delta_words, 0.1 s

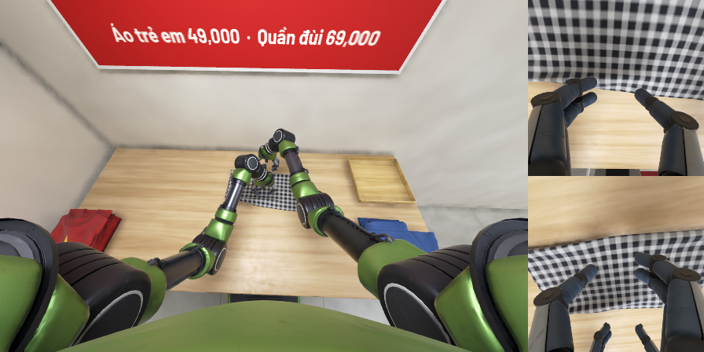R 17 781 556, 0 100 1, 99 0 -11, 49, tips 0 -34 146, 12 33 147, -12 33 147. L 1 784 406, 0 100 0, 99 0 -11, 50, tips 0 34 146, 12 -33 147, -12 -33 147. Base. Head 0 57. Camera 1676, 0 84 54, 100 0 0

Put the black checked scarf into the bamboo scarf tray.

R down 20 open 1t500500500i500500500m500500500 L down 20 near 1 open 1t500500500i500500500m500500500 B500500500
